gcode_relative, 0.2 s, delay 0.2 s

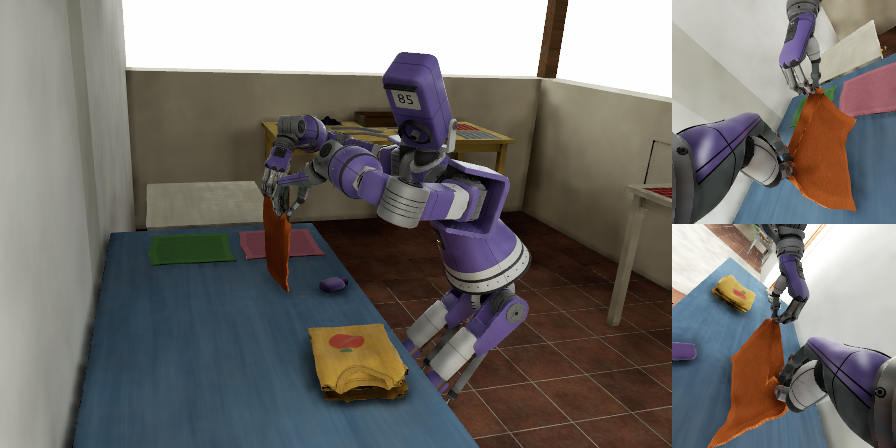R 498 -185 1053, 21 3 -98, 41 91 12, 0, tips 18 44 121, 22 60 125, 4 60 125, -12 55 122. L 499 4 1054, 22 -4 -97, -66 73 -18, 0, tips 16 -43 122, 21 -57 125, 4 -58 125, -12 -53 122. Base. Camera 820 1525 1560, -27 -91 -32, -96 27 5

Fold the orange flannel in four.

T1 G91 G1 X15.3 Y-0.6 Z-15.4 A-0.7 B-0.5 C0.1 S0.0
T2 G91 G1 X14.9 Y-0.2 Z-14.8 A0.4 B0.3 C0.0 S0.0
